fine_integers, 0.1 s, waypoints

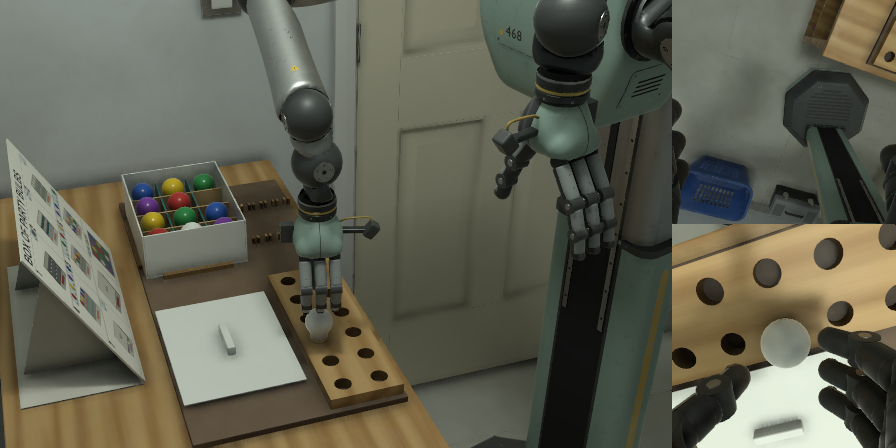R 459 -106 124, 0 1 -100, 45 89 1, 45, tips 0 -32 145, 23 31 146, 0 31 147, -23 31 147. L 396 297 446, 0 0 -100, 0 -100 0, 126, tips 0 76 145, 23 -74 147, 0 -74 147, -23 -74 147. Base. Camera 1145 987 1014, -47 -72 -51, -84 55 0
45882,-10598,12404,-7214,-30549,-107,4544,0,-3208,14494,2303,3069,14638,0,3106,14691,-2303,3086,14660,39573,29656,44637,-31386,-16,56,12610,0,7573,14486,2303,-7404,14655,0,-7404,14655,-2303,-7405,14655,0,0,0

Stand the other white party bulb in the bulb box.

45956,-10494,10074,-7216,-30550,-107,4598,0,-3240,14496,2303,3088,14636,0,3137,14695,-2303,3043,14653,39595,29727,44614,-31416,-20,19,12610,0,7574,14486,2303,-7404,14655,0,-7404,14655,-2303,-7405,14655,-2,2,3
